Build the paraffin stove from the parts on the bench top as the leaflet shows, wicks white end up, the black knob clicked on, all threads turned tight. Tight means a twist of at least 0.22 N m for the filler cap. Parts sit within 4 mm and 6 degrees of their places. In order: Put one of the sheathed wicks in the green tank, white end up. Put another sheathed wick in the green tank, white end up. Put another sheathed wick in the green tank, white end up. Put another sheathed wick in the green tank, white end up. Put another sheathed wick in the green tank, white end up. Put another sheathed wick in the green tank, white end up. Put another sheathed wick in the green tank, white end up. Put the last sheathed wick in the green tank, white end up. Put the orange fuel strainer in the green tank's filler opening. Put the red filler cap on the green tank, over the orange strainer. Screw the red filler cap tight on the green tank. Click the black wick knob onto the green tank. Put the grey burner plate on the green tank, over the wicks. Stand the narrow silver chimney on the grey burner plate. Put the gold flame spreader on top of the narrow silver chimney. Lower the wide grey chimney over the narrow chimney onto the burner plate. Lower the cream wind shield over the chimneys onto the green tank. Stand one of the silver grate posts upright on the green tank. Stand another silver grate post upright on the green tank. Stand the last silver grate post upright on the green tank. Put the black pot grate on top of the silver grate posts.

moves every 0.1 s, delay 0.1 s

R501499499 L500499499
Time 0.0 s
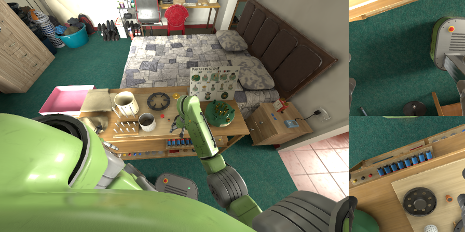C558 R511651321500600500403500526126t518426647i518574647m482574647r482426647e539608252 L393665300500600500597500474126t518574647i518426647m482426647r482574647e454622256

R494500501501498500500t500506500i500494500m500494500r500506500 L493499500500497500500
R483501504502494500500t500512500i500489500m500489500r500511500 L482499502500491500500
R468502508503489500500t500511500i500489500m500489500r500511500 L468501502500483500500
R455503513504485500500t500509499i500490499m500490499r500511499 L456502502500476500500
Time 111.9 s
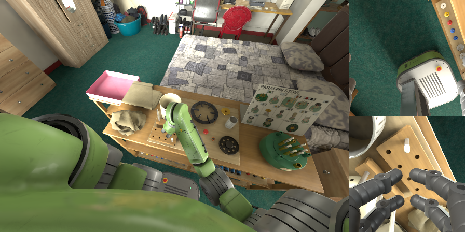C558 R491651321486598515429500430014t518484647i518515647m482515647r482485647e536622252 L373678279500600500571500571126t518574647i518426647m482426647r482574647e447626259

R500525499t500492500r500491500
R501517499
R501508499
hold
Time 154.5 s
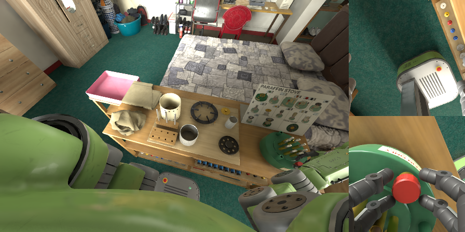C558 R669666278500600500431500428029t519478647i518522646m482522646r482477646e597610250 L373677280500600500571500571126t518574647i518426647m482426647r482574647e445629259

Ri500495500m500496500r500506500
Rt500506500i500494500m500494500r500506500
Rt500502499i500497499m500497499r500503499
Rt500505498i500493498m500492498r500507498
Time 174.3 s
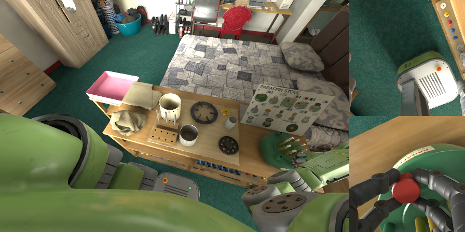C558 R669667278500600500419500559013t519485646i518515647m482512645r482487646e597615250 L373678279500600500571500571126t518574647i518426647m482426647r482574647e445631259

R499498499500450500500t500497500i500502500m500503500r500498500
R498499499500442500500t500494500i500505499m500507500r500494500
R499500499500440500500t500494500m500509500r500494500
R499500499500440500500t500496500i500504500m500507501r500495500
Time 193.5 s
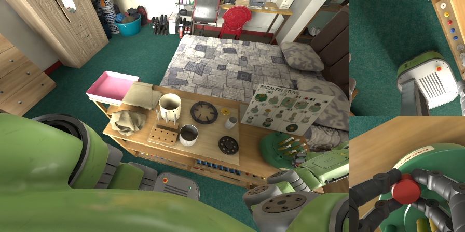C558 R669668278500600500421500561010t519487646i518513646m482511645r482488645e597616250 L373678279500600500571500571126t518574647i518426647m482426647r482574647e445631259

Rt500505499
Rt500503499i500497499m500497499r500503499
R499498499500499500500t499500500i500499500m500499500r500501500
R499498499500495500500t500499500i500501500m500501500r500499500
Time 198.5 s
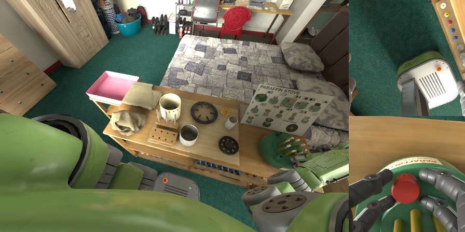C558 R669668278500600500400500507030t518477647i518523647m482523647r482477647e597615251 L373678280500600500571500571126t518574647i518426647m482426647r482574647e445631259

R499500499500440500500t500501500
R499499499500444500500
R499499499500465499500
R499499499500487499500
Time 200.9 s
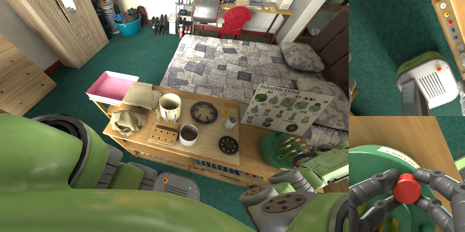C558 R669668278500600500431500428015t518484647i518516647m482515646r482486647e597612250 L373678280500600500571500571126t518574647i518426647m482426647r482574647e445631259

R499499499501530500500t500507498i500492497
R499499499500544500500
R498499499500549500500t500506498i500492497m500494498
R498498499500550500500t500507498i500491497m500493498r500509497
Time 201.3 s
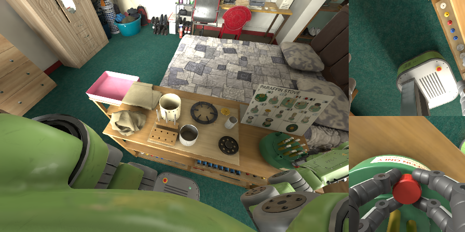C558 R669668278500600500406500467011t519487646i518514646m482513645r482488646e597613250 L373678279500600500571500571126t518574647i518426647m482426647r482574647e445631259

R498498499500550500500t500508497i500489496m500492497r500511496
R499499499500549500500m500492497r500512495
R499498499501549500500
R498498499501539500500i500491496r500510496
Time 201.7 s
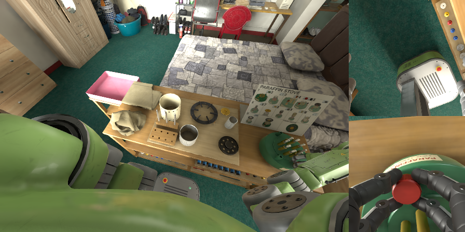C558 R669668278500600500405500530009t519488646i518513646m482512645r482488646e597615250 L373678279500600500571500571126t518574647i518426647m482426647r482574647e445631259

R498498499500519500500t499507498i500492497m500494498r500509497
R498498499500505500500t499506498i500493497r500508497
Rm500495498
Rt500505498i500495498m500496499r500506498
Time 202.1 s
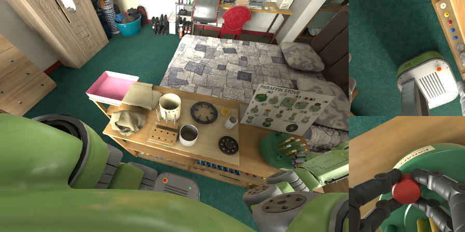C558 R669668278500600500421500561009t518487646i518513646m482513645r482489646e597616250 L373678279500600500571500571126t518574647i518426647m482426647r482574647e445631259

Rt500502499i500497499m500498499r500503499
R498498500500499500500t500501500i500499500m500499500r500501500
R498499499500495500500t500499500i500501500m500501500r500499500
R498499499500489500500t500499500i500501500m500501500r500499500
R499499499500475500500t500498500i500502500m500502500r500498500
R499499499500456500500t500497500i500503500m500503500r500498500
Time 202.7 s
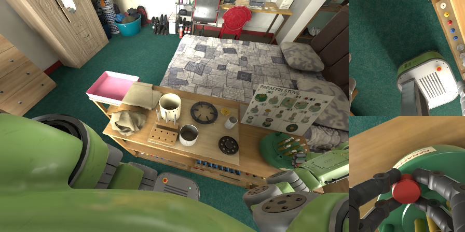C558 R669668278500600500416500555013t519486647i518515646m482514646r482486647e597616250 L373678279500600500571500571126t518574647i518426647m482426647r482574647e445631259

R499499499500444500500t499491500i500508500m500510500r500492499
R499499499500441500500t499491500i500506500m500510501r500491499
R499499500500441499500t500495500m500506501r500492499
R499499500500440499500m500501501r500497500
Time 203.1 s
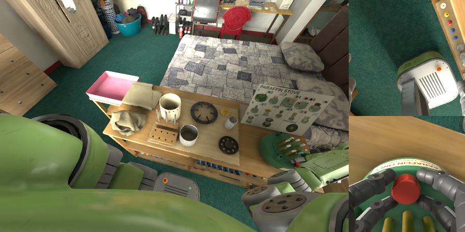C558 R669668278500600500401500484026t518478647i518521646m482521646r482480646e597614250 L373678280500600500571500571126t518574647i518426647m482426647r482574647e445631259

R499499499500453500500i500501500
R500498499500477500500r500501501
R499499499
Rr500501500
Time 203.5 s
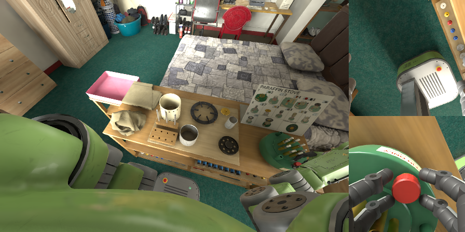C558 R669668278500600500430500429029t519477647i518522646m482523647r482476646e597613250 L373678279500600500571500571126t518574647i518426647m482426647r482574647e445631259

hold
Rt500506500i500495500m500494500r500506500
Rt500512500i500489500m500488500r500511500
Rt500504499i500496499m500495499r500505499
Rt500509496i500486495m500486495r500514495
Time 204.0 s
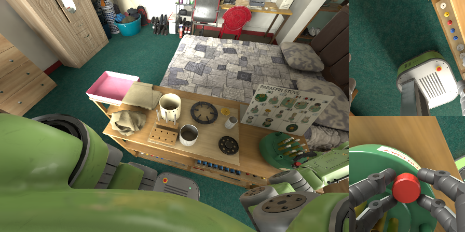C558 R669668278500600500431500428020t519483647i518518647m482518647r482482647e597613250 L373678280500600500571500571126t518574647i518426647m482426647r482574647e445631259

Rt500514493i500481491m500481490r500519491
Rt500509497i500488496m500488496r500512496
R499498499500501500500t500509496i500487495m500489495r500512495
R500498499500504500500t499510496i500486494m500488495r500512495
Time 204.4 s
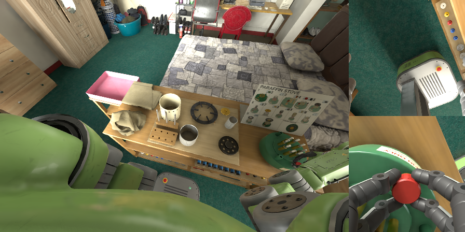C558 R668668278500600500431500428011t519486645i518513645m482511644r482488645e597613250 L373678279500600500571500571126t518574647i518426647m482426647r482574647e445631259

R500498499500506499500
R499498499500506499500t499511496i500485494m500486494r500514494
R499498499500507500500t500513494i500482492m500483492r500516492
R499498499500507500500t500515494i500480491m500481491r500518492
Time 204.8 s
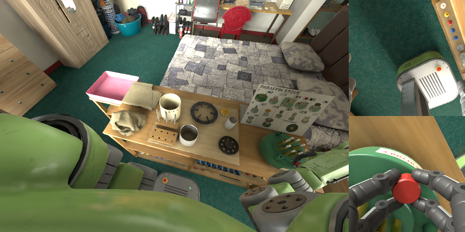C558 R669668278500600500426500433011t519486646i518513645m482511645r482489645e597613250 L373678279500600500571500571126t518574647i518426647m482426647r482574647e445631259

R499498499500505500500t500516493i500479490m500481490r500518491
R499498499500503500500
hold
hold
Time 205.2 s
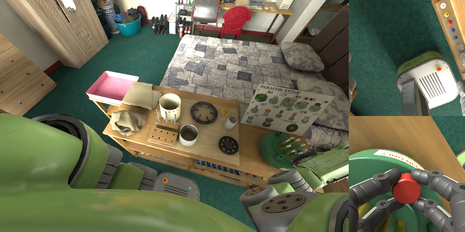C558 R668668278500600500421500438010t519487646i518512645m482509644r482490644e597613250 L373678279500600500571500571126t518574647i518426647m482426647r482574647e445631259

hold
hold
R499497499
Rr500519490
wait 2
R499497499500503500500
R499497499500506500500
R499497499501507500500
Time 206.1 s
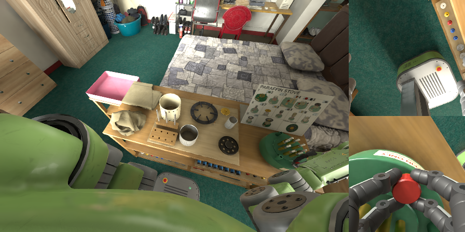C558 R668668278500600500420500440008t519488645i518512645m482509644r482490644e597613250 L373678279500600500571500571126t518574647i518426647m482426647r482574647e445631259

R499497499501507500500
R499497499500505500500
hold
hold
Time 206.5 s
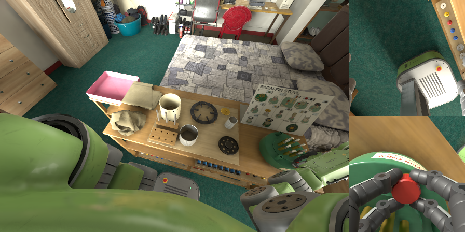C558 R668668278500600500415500447007t519488645i518511645m482509644r482490644e597613250 L373678279500600500571500571126t518574647i518426647m482426647r482574647e445631259

R499497499500503500500
R499497499500505500500
R499497499500506499500
R499497499500506499500
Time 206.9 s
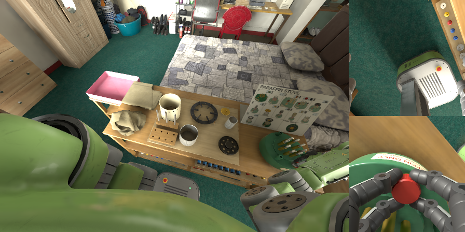C558 R668668278500600500414500449007t519488645i518511645m482509644r482490644e597613250 L373678279500600500571500571126t518574647i518426647m482426647r482574647e445631259

hold
hold
R499497499501503500500
R499497499501505500500
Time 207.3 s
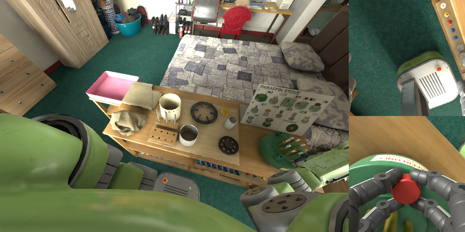C558 R668668278500600500411500454007t519488645i518511644m482509644r482490644e596614250 L373678279500600500571500571126t518574647i518426647m482426647r482574647e445631259

R499497499500506500500
R499497499500506500500
hold
R499497499500502500500
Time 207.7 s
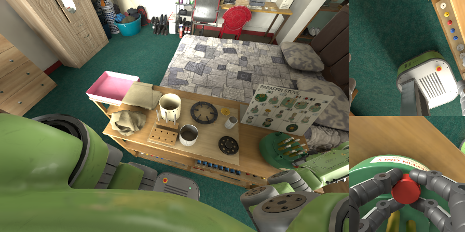C558 R668669278500600500409500460006t519488645i518510644m482509644r482490644e596614250 L373678279500600500571500571126t518574647i518426647m482426647r482574647e445631259

hold
hold
R499497499500503500500
R499497499500506500500
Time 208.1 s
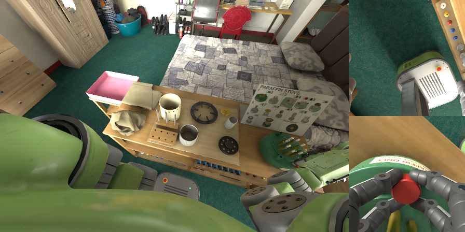C558 R668669278500600500408500461006t519488645i518510644m482509644r482490644e597614250 L373678279500600500571500571126t518574647i518426647m482426647r482574647e445631259

R499497499500507500500
R499497499500506500500
hold
hold
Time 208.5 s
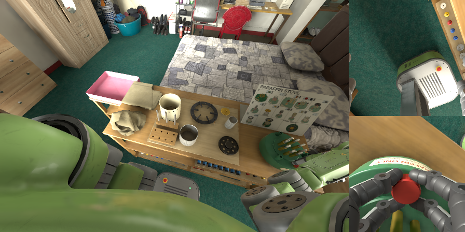C558 R668669278500600500405500467006t519488645i518510644m482509644r482491644e597614250 L373678279500600500571500571126t518574647i518426647m482426647r482574647e445631259

Rt499513494r500517491
Rt499508496i500488494m500489494r500511495
Rt499497500i500502500m500502500r500498500
Rt499490501i500511502m500512502r500488502
R499497499t499490501i500513502m500513502r500487502
Rt499491501i500513502m500513502r500486502
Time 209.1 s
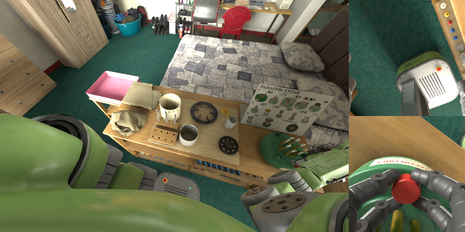C558 R668668278500600500405500467012t519484646i518513645m482513645r482488645e597614250 L373678279500600500571500571126t518574647i518426647m482426647r482574647e445631259

R498499499500501500500t500497501i500507501m500506501r500493501
Ri500501500m500501500r500498500
R499499500t500501500r500501500
R499492500
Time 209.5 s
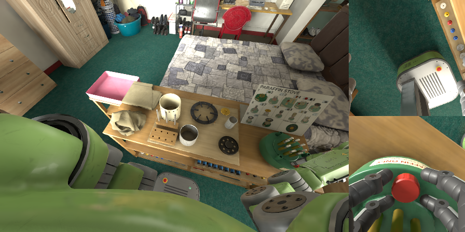C558 R669668278500600500405500469031t518477647i518524647m482524647r482476646e597614250 L373678280500600500571500571126t518574647i518426647m482426647r482574647e445631259

R499483499i500499500m500499500
R499477499
R499476499
R499479499
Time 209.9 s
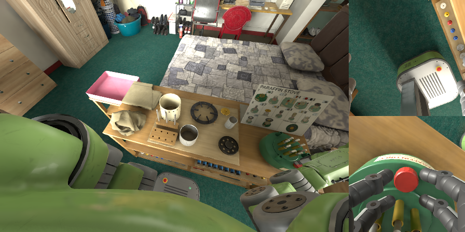C558 R669661278500600500405500469030t518477647i518523647m482523646r482477646e597612251 L373678280500600500571500571126t518574647i518426647m482426647r482574647e445631259

R499485499
R499492499
hold
hold
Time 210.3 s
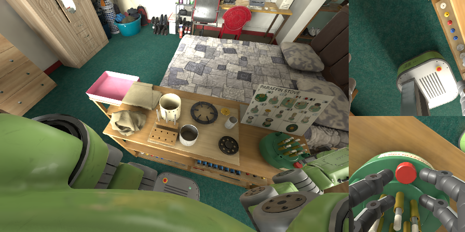C558 R668655278500600500405500469029t518477647i518523647m482523646r482477646e598609251 L373678280500600500571500571126t518574647i518426647m482426647r482574647e445631259

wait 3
R500500500
hold
hold
R499499499
hold
R499492499t500494500i500506500m500506500r500494500
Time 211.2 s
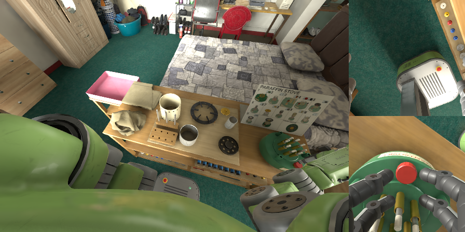C558 R669656278500600500405500469029t518477647i518523647m482523646r482477646e598609251 L373678280500600500571500571126t518574647i518426647m482426647r482574647e445631259

R498481500t500488500i500511500m500511500r500489500
R492471505501499500500t500488500i500512500m500512500r500488500
R481466513501497500500
R468471524501496501500
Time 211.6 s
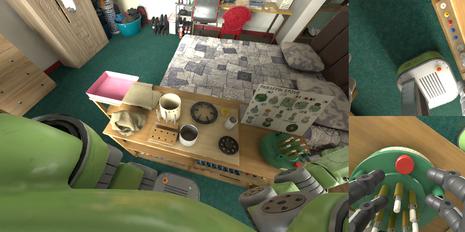C558 R666647280500600501405501468051t518466647i518533647m482533647r482467646e598606251 L373678280500600500571500571126t518574647i518426647m482426647r482574647e445631259

R455483534501494502500m500502500
R447493541501492502500
R444496543501492502500
R445496543501492502500
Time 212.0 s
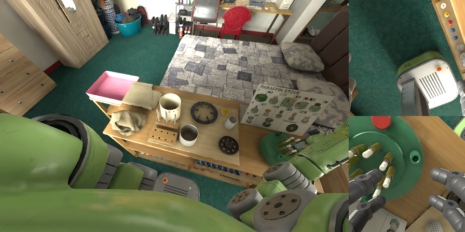C558 R651641292500600502408500460055t518464647i518535647m482535646r482464646e588604255 L373678280500600500571500571126t518574647i518426647m482426647r482574647e445631259

R445497542502492502500
R445497542502493502500
R445497542501493503500
R446496543501493502500
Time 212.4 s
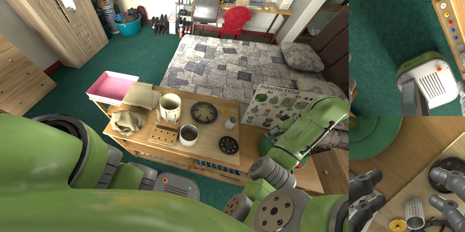C558 R625639313498600504414500449055t518464647i518535647m482536646r482464646e577605259 L373678279500600500571500571126t518574647i518426647m482426647r482574647e445631259

R445497543502494502500
R445497542502494502500
R446497542502494502500
R446496542502494502500
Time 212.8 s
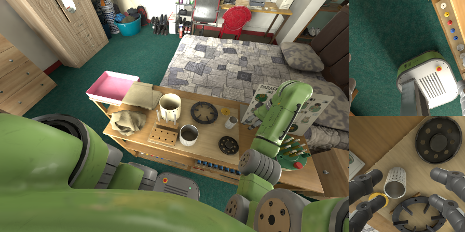C558 R602638331495600505419499442055t518464647i518535647m482536646r482464646e569605266 L373678279500600500571500571126t518574647i518426647m482426647r482574647e445631259

R446496542502493502500
R446496542502492502500
R446496542503491502500
R446496542503491502500
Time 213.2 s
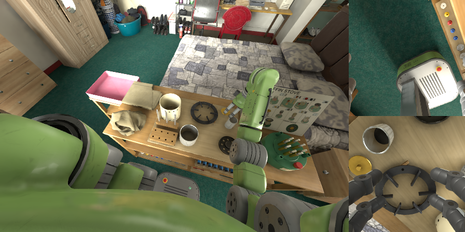C558 R578637350493600506426498433055t518464647i518535647m482536646r482464646e563605277 L373678279500600500571500571126t518574647i518426647m482426647r482574647e445631259

R446496542503491502500
R446496542503491502500
R446496542503491502500
R446495542503491502500
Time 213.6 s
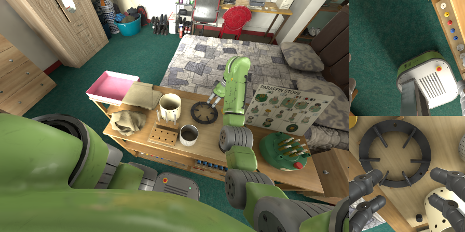C558 R555635368490599507435498424055t518464647i518535647m482536646r482464646e556603291 L373678279500600500571500571126t518574647i518426647m482426647r482574647e446631259

R447495541503492502500
R450495539504493502500
R454495535504494501500
R463496528503495501500
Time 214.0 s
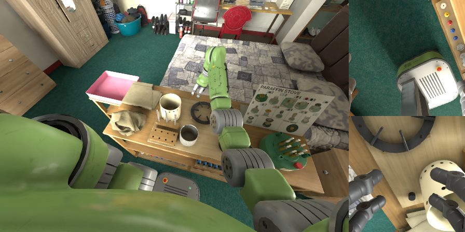C558 R533634385487599507445499417055t518464647i518535647m482536646r482464646e546594304 L373678279500600500571500571126t518574647i518426647m482426647r482574647e446631258

R475497519503496501500
R487498511
hold
R501499500501500501500
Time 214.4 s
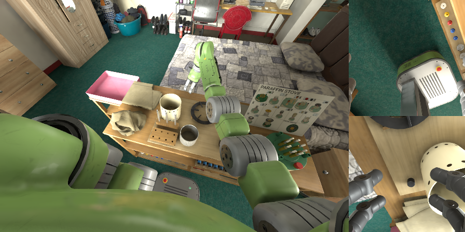C558 R524633393486599509449500414055t518464647i518535647m482536646r482464646e540582311 L373678279500600500571500571126t518574647i518426647m482426647r482574647e446631258

hold
hold
R502499499
R504499498 B500501501
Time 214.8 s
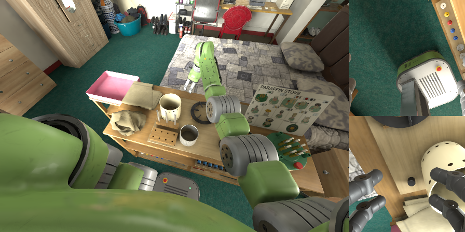C558 R524633393485599509449500414055t518464647i518535647m482536646r482464646e540582311 L373678279500600500571500571126t518574647i518426647m482426647r482574647e446631259

R506499497 B500503502
R508499496500501500500 B500505503
R511499496 B500506504
R513499495500501500500 B500507505
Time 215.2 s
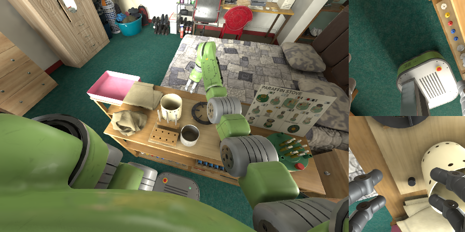C558 R526633393485598509448500414055t518464647i518535647m482536646r482464646e541583311 L373678279500600500571500571126t518574647i518426647m482426647r482574647e446631259

R516500494500501500500 B501508507
R519499494500502500500 B501510508
R521500493500502500500 B500511508
R522499492500502500500 B500512508
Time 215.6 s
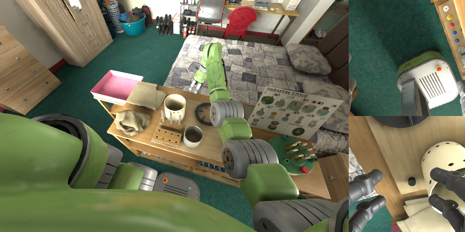C558 R532633391485598509447500415055t518464647i518535647m482536646r482464646e545586309 L373678279500600500571500571126t518574647i518426647m482426647r482574647e446631259

R523499491 B501513509
R525499491500502500500 B501514510
R527499491500502500500 B500514511
R528500490500502500500 B500515512
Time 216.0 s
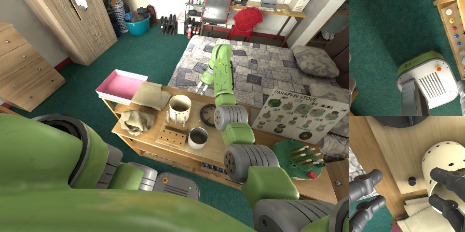C558 R542633388485598510444501417055t518464647i518535647m482536646r482464646e550590307 L373678279500600500571500571126t518574647i518426647m482426647r482574647e446631259

R529499489500502500500 B501516512
R530499488500503499500 B501517512
R530499488499503499500 B500517512
R530500488499502500500 B500517513
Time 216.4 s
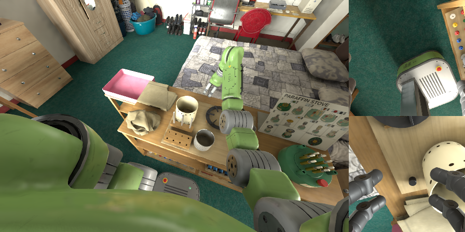C558 R556633384486598511441501419055t518464647i518535647m482536646r482464646e556594303 L373678279500600500571500571126t518574647i518426647m482426647r482574647e446631259

R530499488500502500500 B501517513
R531499487500503500500 B501517513
R530500487 B500517512
R529500487500502500500 B500516512
